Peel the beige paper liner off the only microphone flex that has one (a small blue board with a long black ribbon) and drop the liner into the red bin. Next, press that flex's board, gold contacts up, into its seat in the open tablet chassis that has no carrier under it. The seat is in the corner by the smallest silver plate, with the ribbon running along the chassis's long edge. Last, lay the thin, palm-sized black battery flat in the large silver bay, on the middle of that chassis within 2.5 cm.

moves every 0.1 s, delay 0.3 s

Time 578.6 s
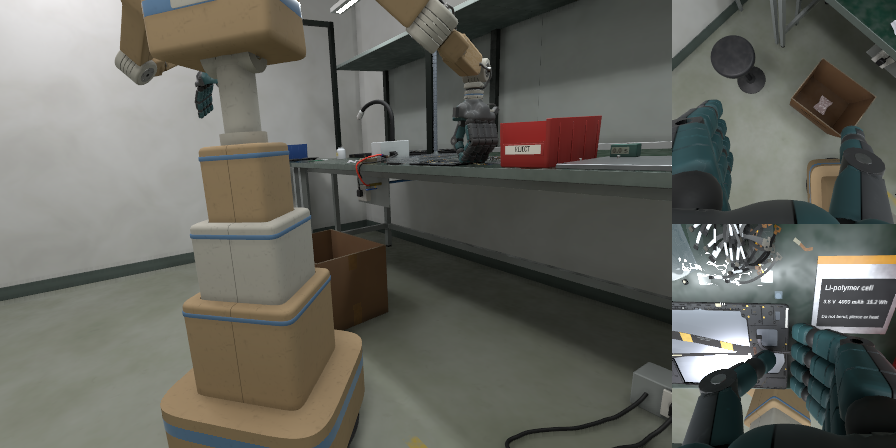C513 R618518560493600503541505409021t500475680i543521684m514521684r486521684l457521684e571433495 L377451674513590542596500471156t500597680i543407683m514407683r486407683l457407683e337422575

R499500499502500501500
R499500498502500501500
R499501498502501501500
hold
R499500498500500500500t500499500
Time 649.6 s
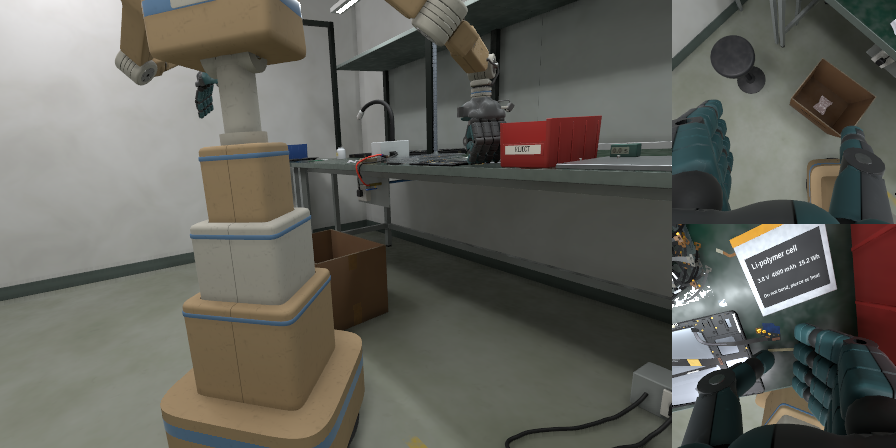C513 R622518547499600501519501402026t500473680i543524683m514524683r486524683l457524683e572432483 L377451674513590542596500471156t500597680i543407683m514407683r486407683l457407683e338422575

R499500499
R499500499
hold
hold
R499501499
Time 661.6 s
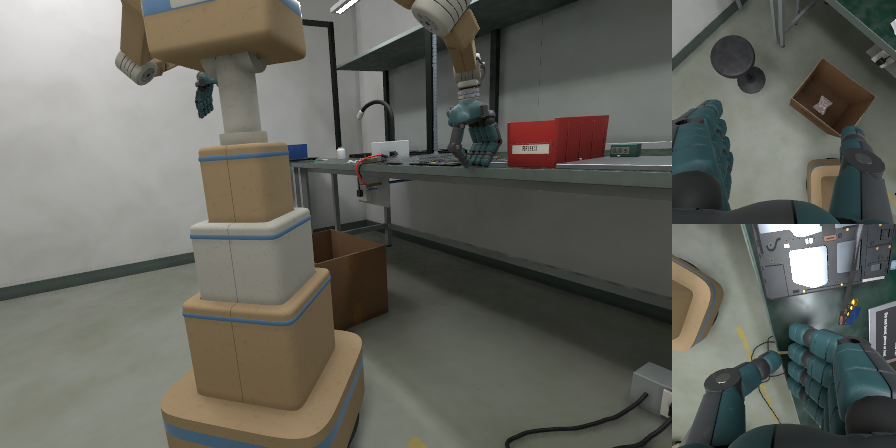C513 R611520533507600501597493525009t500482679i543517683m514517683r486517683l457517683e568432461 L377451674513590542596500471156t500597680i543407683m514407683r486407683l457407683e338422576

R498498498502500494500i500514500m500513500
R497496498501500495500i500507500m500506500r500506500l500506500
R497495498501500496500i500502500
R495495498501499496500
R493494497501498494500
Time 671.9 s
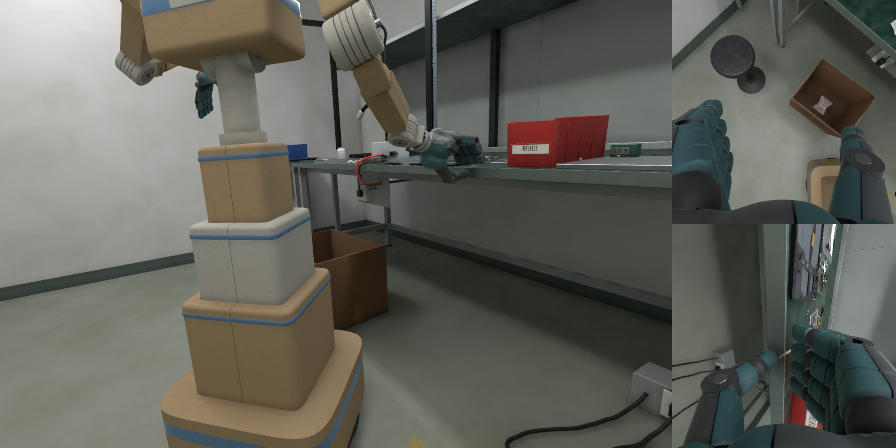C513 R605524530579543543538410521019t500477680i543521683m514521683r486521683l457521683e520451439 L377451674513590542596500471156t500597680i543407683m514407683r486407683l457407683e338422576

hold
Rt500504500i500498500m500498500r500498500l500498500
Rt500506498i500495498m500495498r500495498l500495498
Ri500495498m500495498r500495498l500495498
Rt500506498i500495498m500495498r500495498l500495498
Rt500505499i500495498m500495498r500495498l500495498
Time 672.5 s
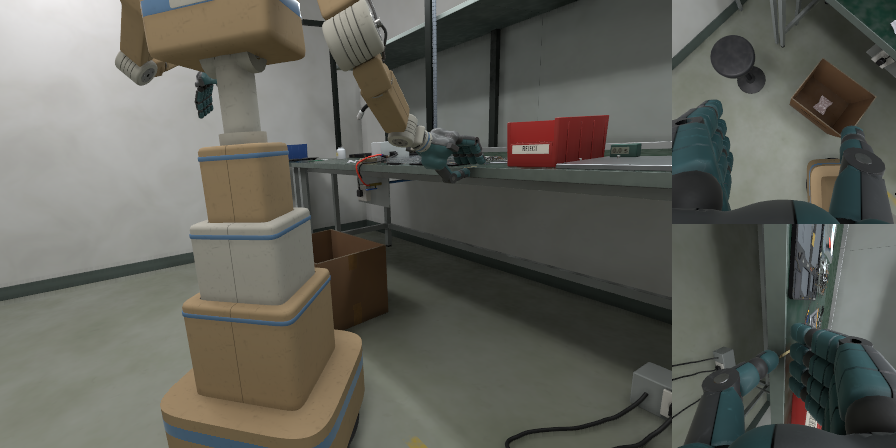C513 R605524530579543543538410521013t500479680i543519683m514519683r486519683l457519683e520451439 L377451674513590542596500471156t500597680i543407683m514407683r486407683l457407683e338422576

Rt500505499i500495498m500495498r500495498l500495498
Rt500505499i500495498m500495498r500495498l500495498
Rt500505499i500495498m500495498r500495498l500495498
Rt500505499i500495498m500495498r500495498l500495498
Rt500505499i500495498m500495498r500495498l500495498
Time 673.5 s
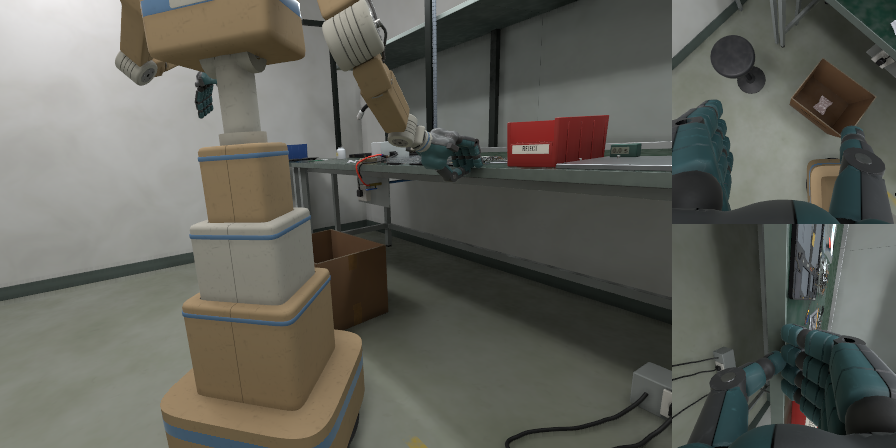C513 R605524530579543543538410521000t500489678i543506678m514506678r486506678l457506678e520451439 L377451674513590542596500471156t500597680i543407683m514407683r486407683l457407683e338422576

Ri500495498m500495498r500495498l500495498
Rt500505498
hold
R500498499
R500497499
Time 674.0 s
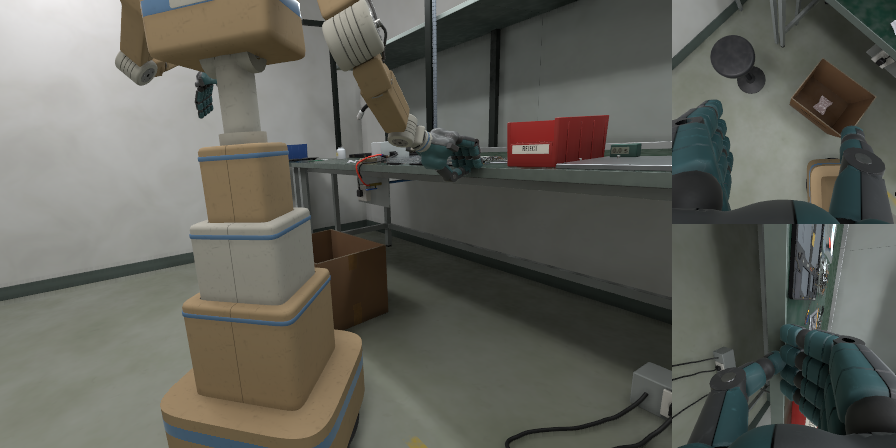C513 R605524530579543543538410521000t500489678i543505677m514505677r486505677l457505677e520451439 L377451674513590542596500471156t500597680i543407683m514407683r486407683l457407683e338422576

R500496499i500495497m500495497r500495497l500495497
R501495499
R501493499
R500493499
hold
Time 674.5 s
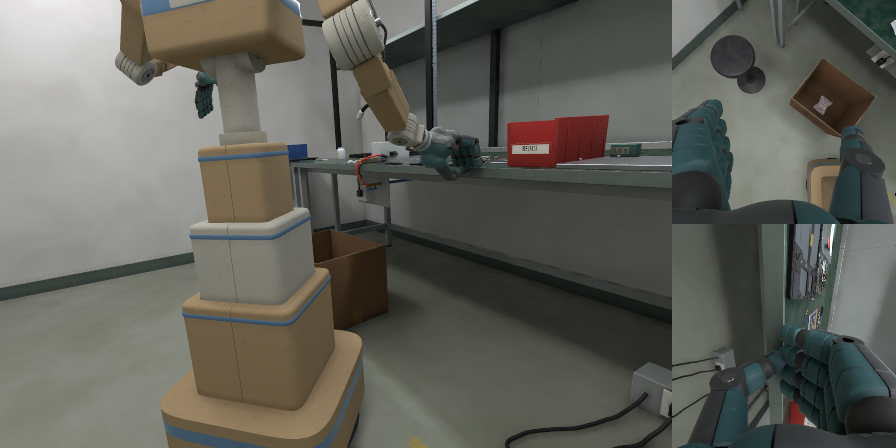C513 R605523530579543543538410521000t500489678i543505677m514505677r486505677l457504677e520451439 L377451674513590542596500471156t500597680i543407683m514407683r486407683l457407683e338422576

hold
Ri500496498m500496498l500496498
Rr500496498
hold
R500498500
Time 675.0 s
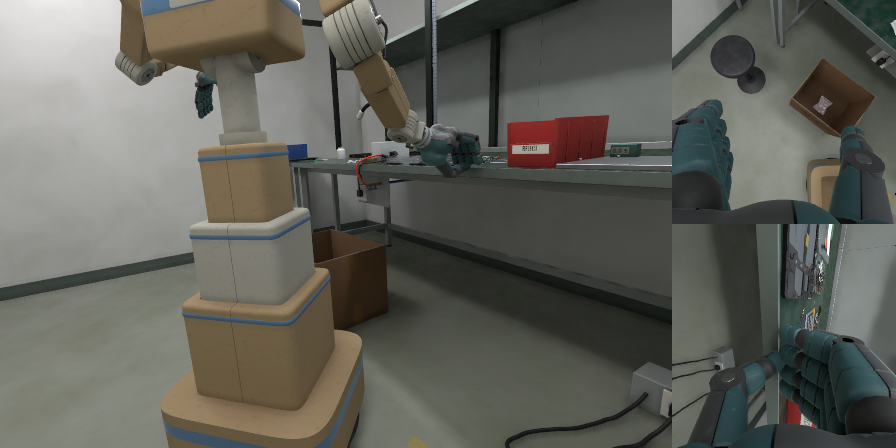C513 R605521530579543543538410521000t500489678i543504677m514504677r486504677l457504677e520450438 L377451674513590542596500471156t500597680i543407683m514407683r486407683l457407683e338422576

hold
hold
R501498500
R506491503500500502500
R511483506499500504500
R514479508498501505500
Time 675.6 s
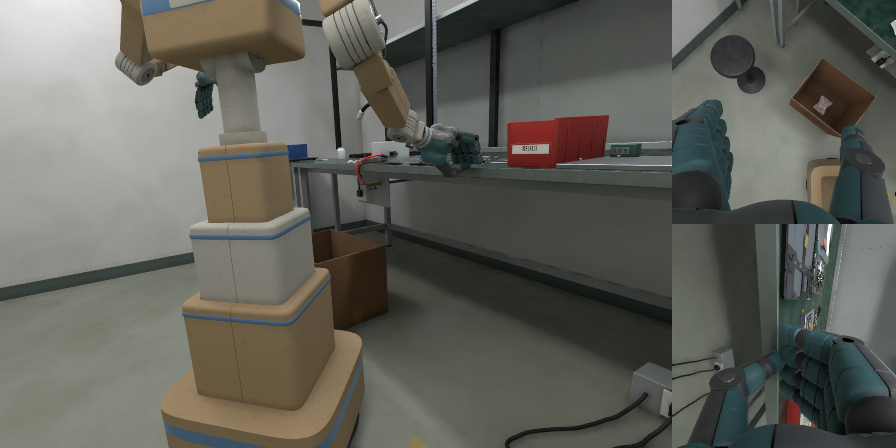C513 R605521530579543543538410521000t500489678i543504677m514504677r486504677l457504677e520450438 L377451674513590542596500471156t500597680i543407683m514407683r486407683l457407683e338422576

R515476508497501506500i500496499l500496499
R516470508496501507500m500496499
R517465507496501509500
R518463506495502510500i500495498m500495498r500495498
R519463505495502511500l500495497
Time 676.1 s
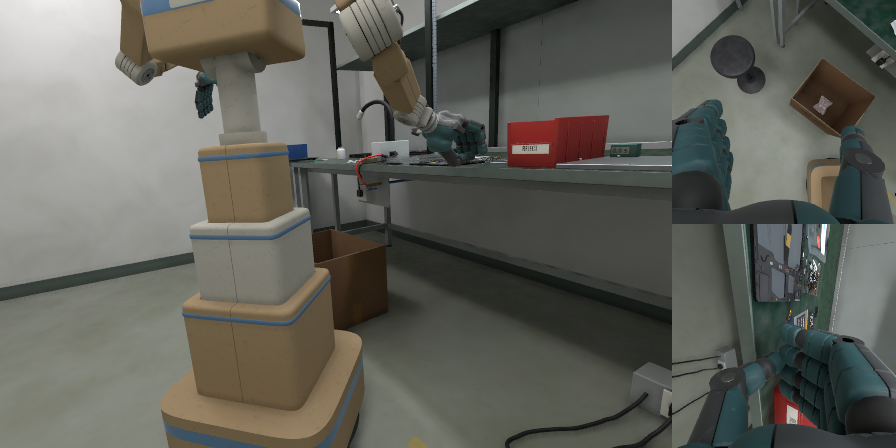C513 R611512534576550541544414523000t500489678i543504677m514504677r486504677l457504677e530446437 L377451674513590542596500471156t500597680i543407683m514407683r486407683l457407683e338422576

R522465502496503511500
R526466498495504511500
R529469494495504512500
R530472490495505512500
R530479483496506510500i500495497m500495497r500495497
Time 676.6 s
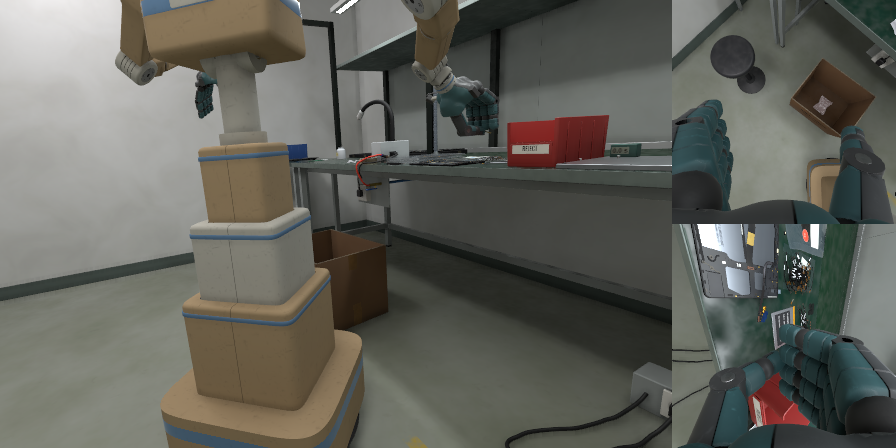C513 R621494537566567533560426529000t500488678i543504678m514504678r486504678l457504678e559427437 L377451674513590542596500471156t500597680i543407683m514407683r486407683l457407683e338422576

R529486478497506509500
R529492473498507508500l500495497
R529494471498507507500
R528496471498507507500
R526499472498506507500
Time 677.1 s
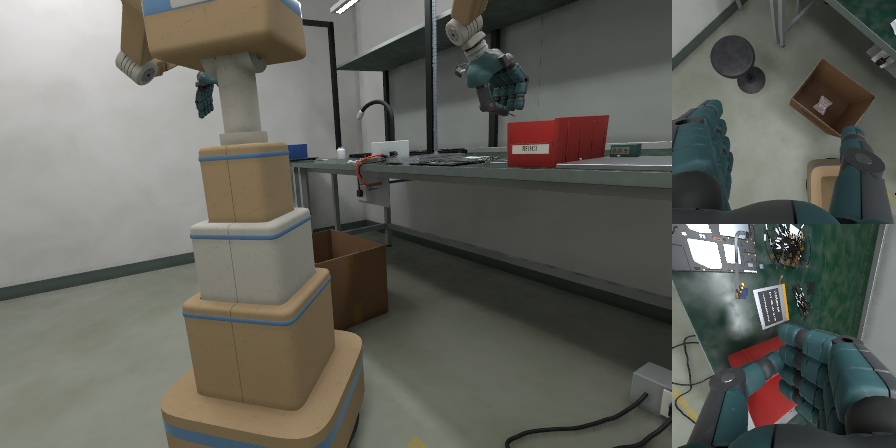C513 R637482531554582520577443529000t500488678i543504677m514504677r486504677l457503677e581395444 L377451674513590542596500471156t500597680i543407683m514407683r486407683l457407683e338422576

R522503474498506505500
R517506477499505503500
R513509479499504503500
R511510482499504502500
R505506489i500496498m500496498r500496498l500496498
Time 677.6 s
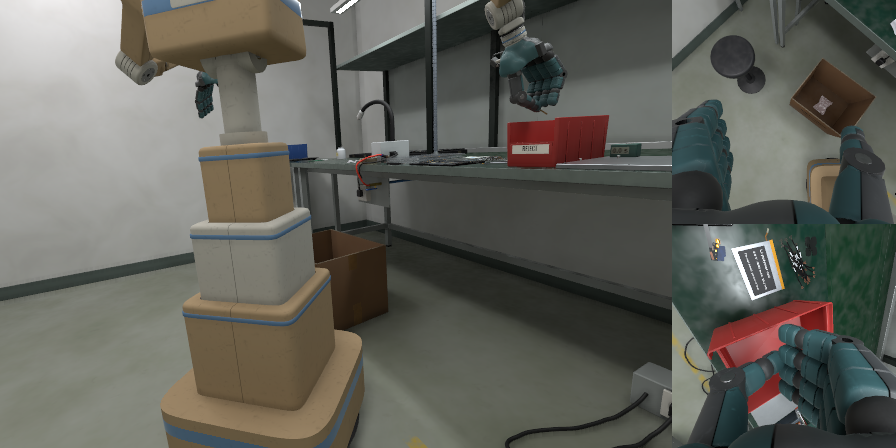C513 R653482517544589511587454521000t500488678i543503677m514503677r486503677l457503677e584386447 L377451674513590542596500471156t500597680i543407683m514407683r486407683l457407683e338422576

R500500496
Ri500496499m500496499r500496499l500496499
hold
hold
hold
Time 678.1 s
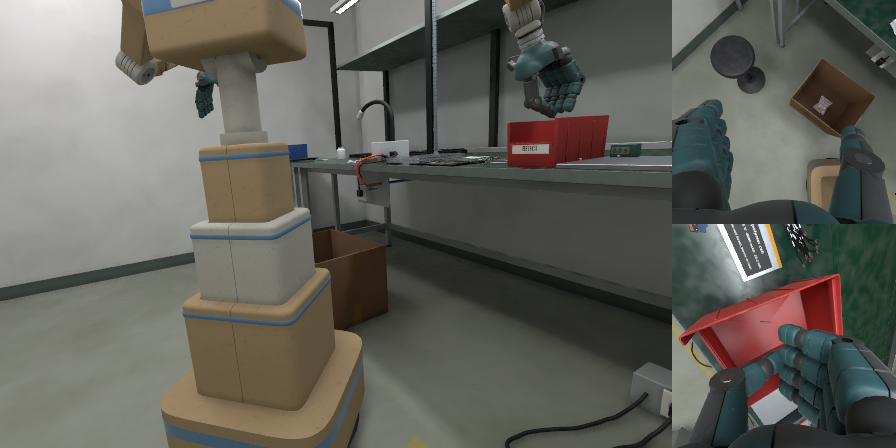C513 R659487509542591508589458516000t500488678i543503677m514503677r486503677l457503677e583391446 L377451674513590542596500471156t500597680i543407683m514407683r486407683l457407683e338422576

hold
R498497499
R498496499
hold
hold
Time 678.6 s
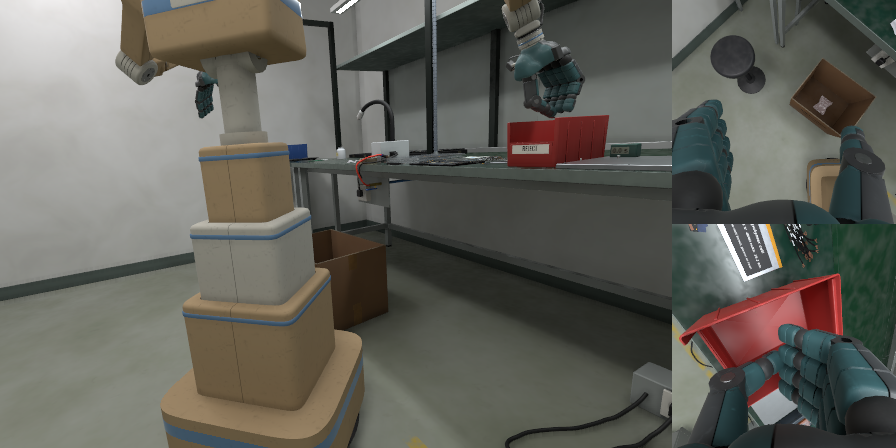C513 R658487509542590507589457516000t500488679i543503678m514503678r486503678l457503678e583391446 L377451674513590542596500471156t500597680i543407683m514407683r486407683l457407683e338422576

hold
hold
hold
hold
hold
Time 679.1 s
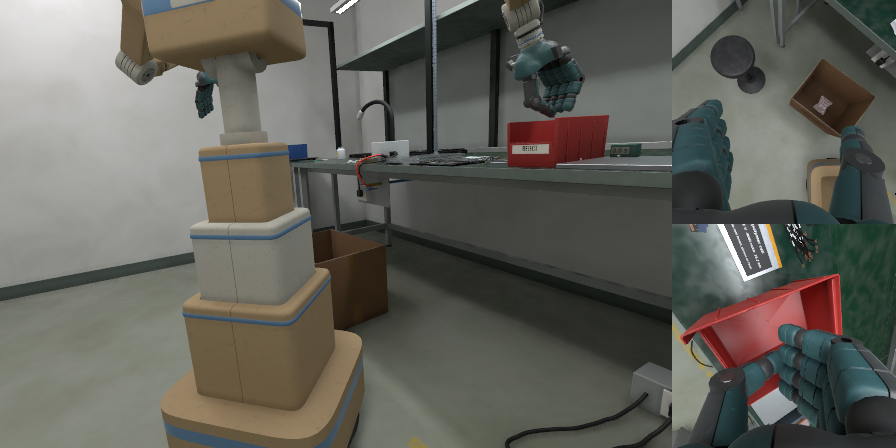C513 R658486509542590507589457517000t500488679i543503678m514503678r486503678l457503678e583390446 L377451674513590542596500471156t500597680i543407683m514407683r486407683l457407683e338422576

hold
hold
hold
hold
hold
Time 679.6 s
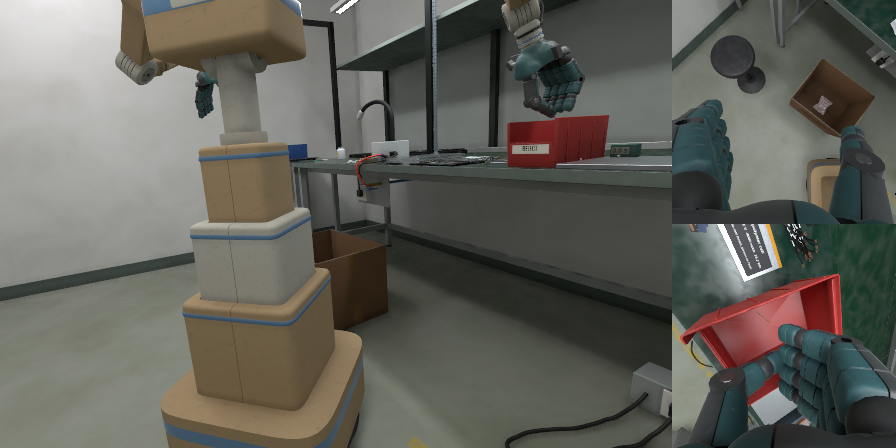C513 R658486509542590507589457516000t500488679i543503678m514503678r486503678l457503678e583390446 L377451674513590542596500471156t500597680i543407683m514407683r486407683l457407683e338422576

hold
hold
hold
hold
hold
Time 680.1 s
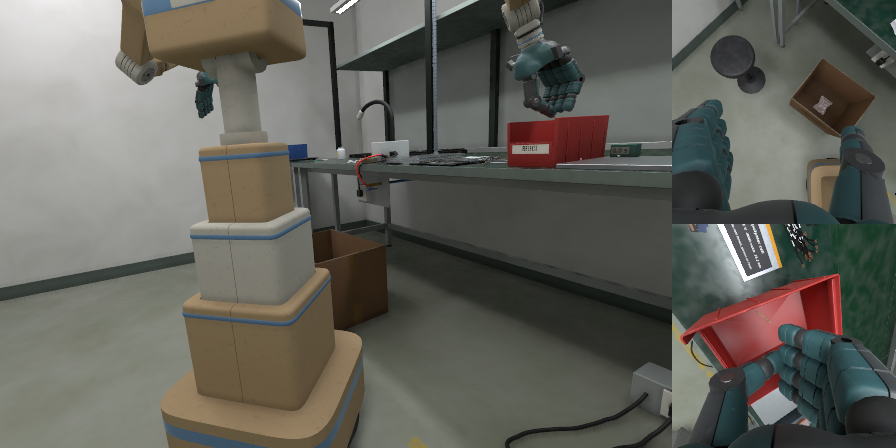C513 R658486509542590507589457516000t500488679i543503678m514503678r486503678l457503678e583390446 L377451674513590542596500471156t500597680i543407683m514407683r486407683l457407683e338422576

hold
hold
hold
hold
hold
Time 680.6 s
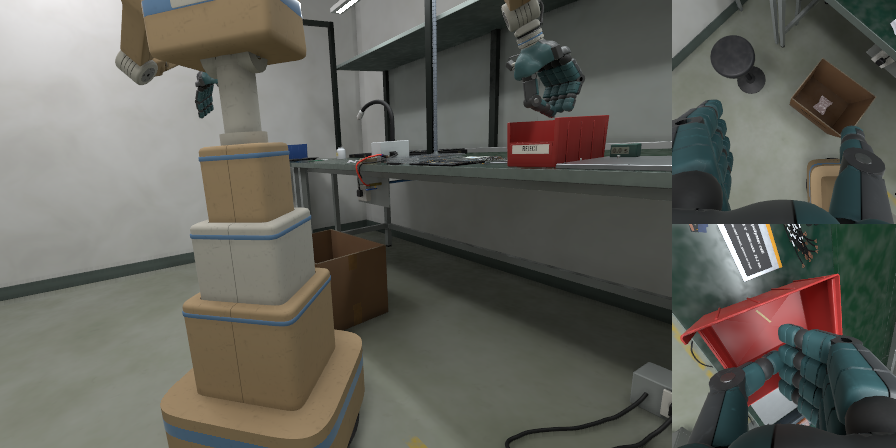C513 R658486509542590507589457516000t500488679i543503678m514503678r486503678l457503678e583390446 L377451674513590542596500471156t500597680i543407683m514407683r486407683l457407683e338422576

hold
hold
hold
hold
hold
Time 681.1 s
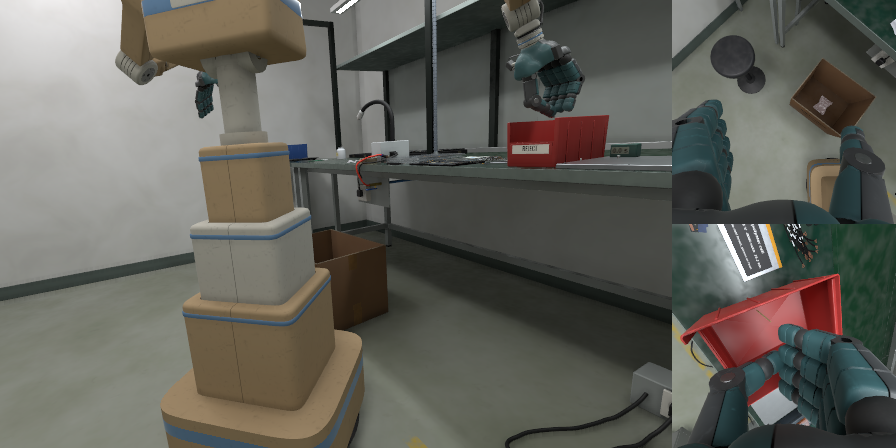C513 R658486509542590507589457516000t500488679i543503678m514503678r486503678l457503678e583390446 L377451674513590542596500471156t500597680i543407683m514407683r486407683l457407683e338422576

R492487510500494502500t500490502i500516506m500516506r500516506l500516506
R484478522500487505500t500487502i500518506m500515505r500515505l500518506
R481478527498485505500m500515505r500515505
R481486527498484505500t500493501m500508502r500508502
R481492528498484505500
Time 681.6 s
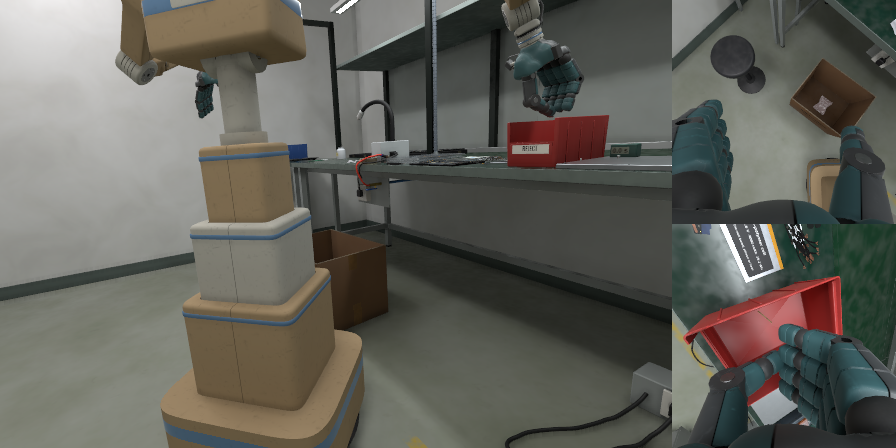C513 R657485511540591509589459520000t500487679i543505679m514505679r486505679l457505679e584388447 L377451674513590542596500471156t500597680i543407683m514407683r486407683l457407683e338422576

R482495528498484504500m500502500r500502500
R481497528498484504500
R481497528497484504500
R481497529497484504500
R481497529498484504500
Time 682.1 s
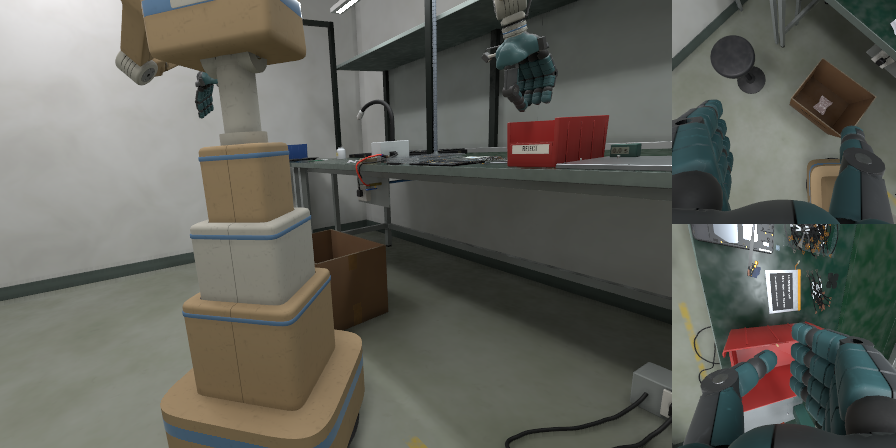C513 R647479527528595515582468547019t500476681i543521684m514521684r486521684l457521684e586386451 L377451674513590542596500471156t500597680i543407683m514407683r486407683l457407683e338422576

R481499528498484504500
R483500526498484504500
R486504524498484502500
R488508522498484501500
R490511520499484501500
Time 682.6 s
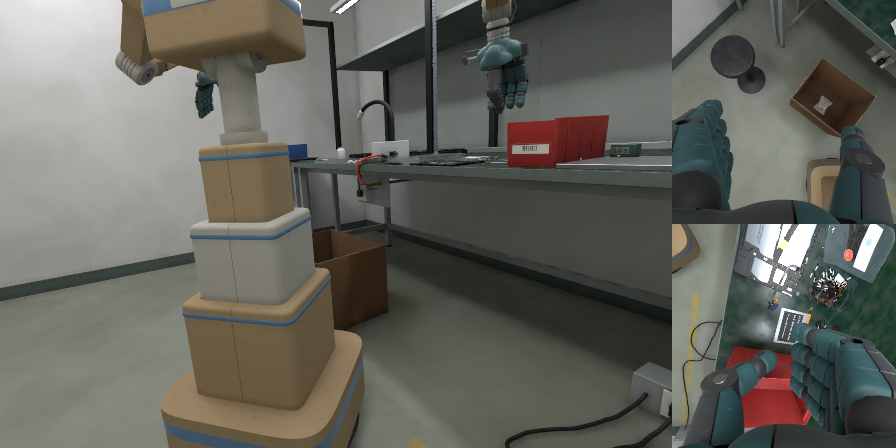C513 R636479543516597517565477572019t500476681i543521684m514521684r486521684l457521684e586399460 L377451674513590542596500471156t500597680i543407683m514407683r486407683l457407683e338422576

R491512519499483500500
R492513518499483500500
R492513518499484500500
R492512519499484500500
R491512519498483500500
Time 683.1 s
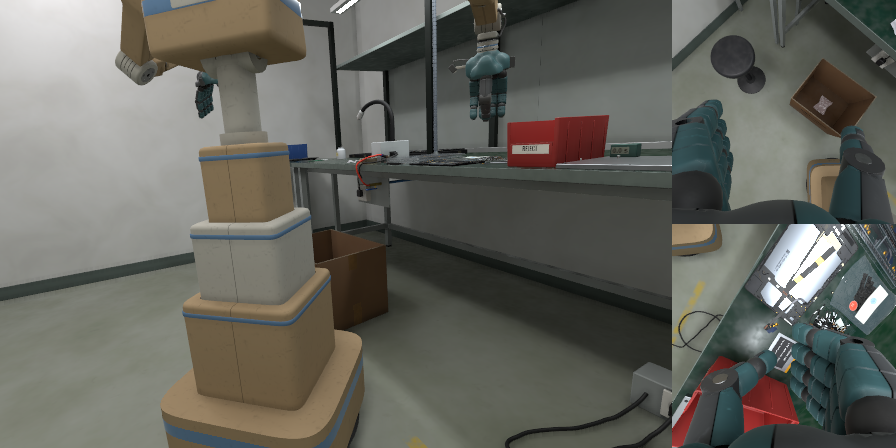C513 R630485555507598517539482590019t500476681i543521684m514521684r486521684l457521684e583413472 L377451674513590542596500471156t500597680i543407683m514407683r486407683l457407683e338422576

R492513518498483500500
R493514517499484500500
R494515514499484500500
R496517510499484499500
R498520505500485499500
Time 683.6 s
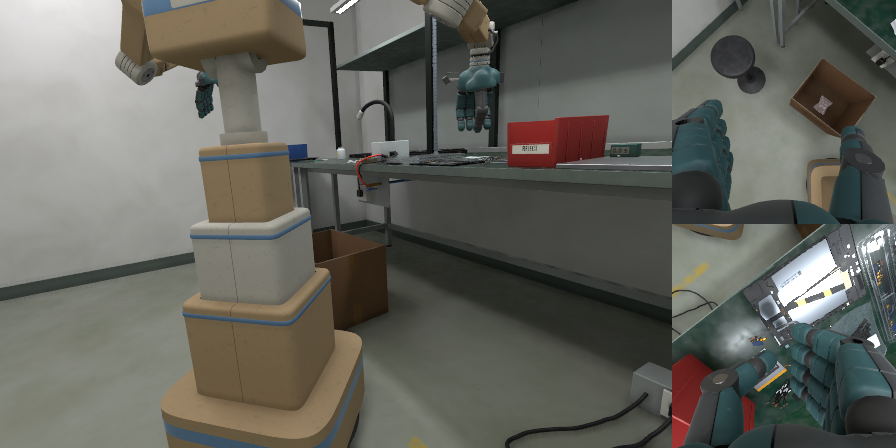C513 R626493566501599515508485599019t500476681i543521684m514521684r486521684l457521684e579423486 L377451674513590542596500471156t500597680i543407683m514407683r486407683l457407683e338422575

R501522501500485500500
R502523500500485500500
R502522500501486499500
R500513499501492499500
R499502499500498499500
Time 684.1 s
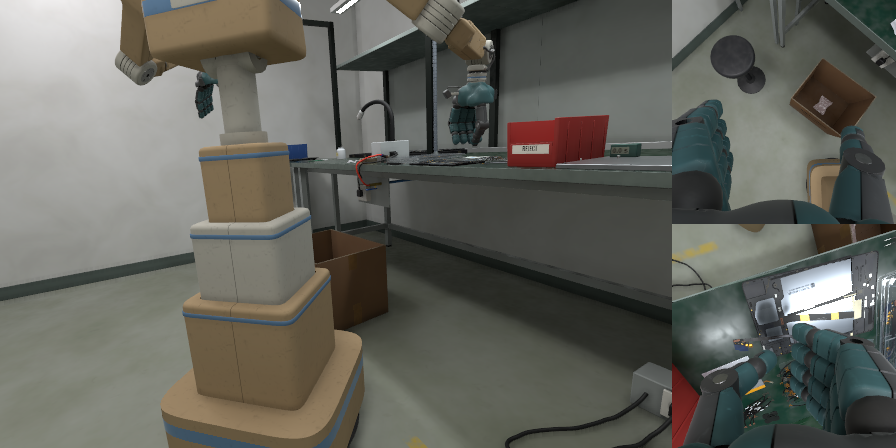C513 R624505571496599513478486597019t500476681i543521684m514521684r486521684l457521684e575427498 L377451674513590542596500471156t500597680i543407683m514407683r486407683l457407683e337422575

hold
hold
hold
hold
hold
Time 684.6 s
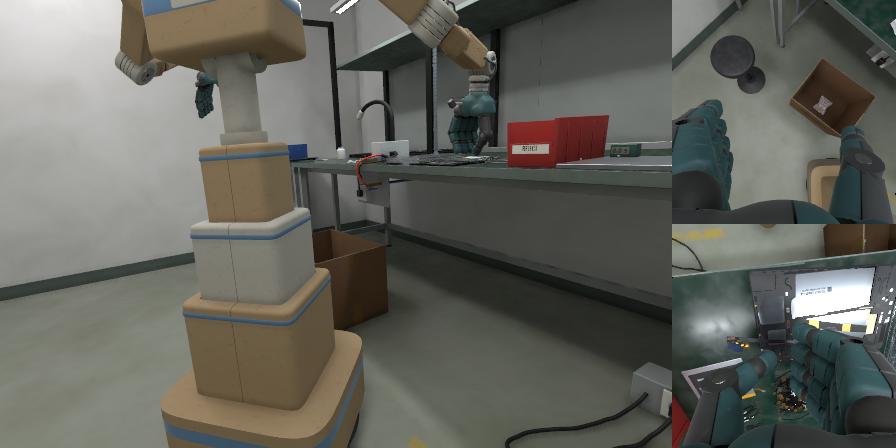C513 R625511571494599513466486593019t500476681i543521684m514521684r486521684l457521684e573428502 L377451674513590542596500471156t500597680i543407683m514407683r486407683l457407683e337422575

hold
hold
hold
R496500496
R494503494
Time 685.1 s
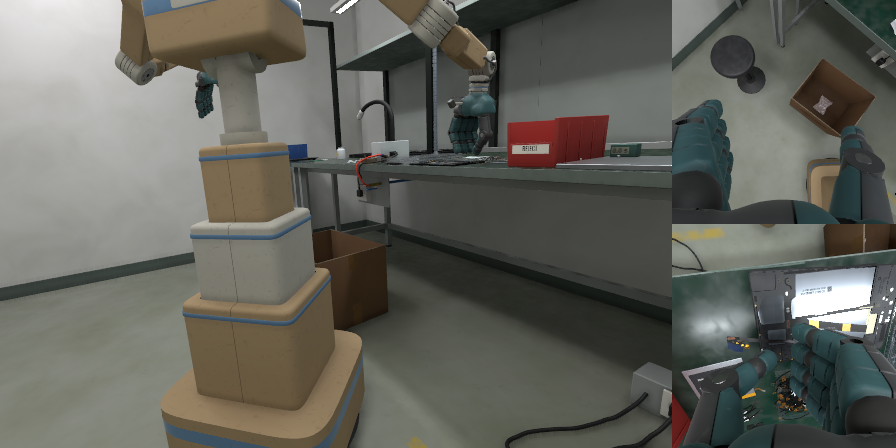C513 R625511571495599513466486593019t500476681i543521684m514521684r486521684l457521684e573428502 L377451674513590542596500471156t500597680i543407683m514407683r486407683l457407683e338422575

R493504494
R494504496501500499500
R496504497
R497503498
hold
